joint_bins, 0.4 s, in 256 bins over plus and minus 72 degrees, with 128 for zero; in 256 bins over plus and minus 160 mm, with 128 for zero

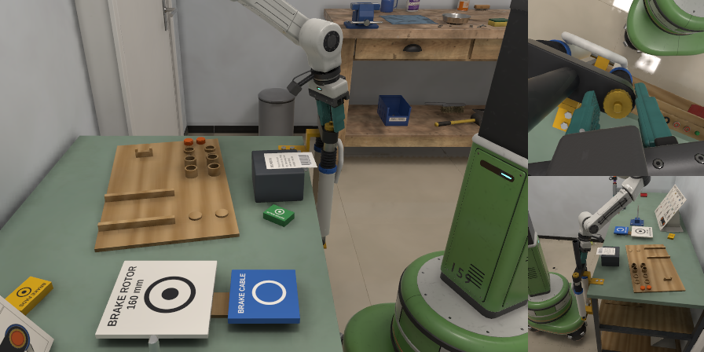R joints 47 85 131 115 -65 -42 -1, 238 -306 110, -24 -4 -97, -16 99 0, 41. Torso joints 596. Base. Camera 840 590 558, -36 -79 -49, -91 42 0

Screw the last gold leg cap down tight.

117 113 117 136 150 103 76 112 129 128 128 128
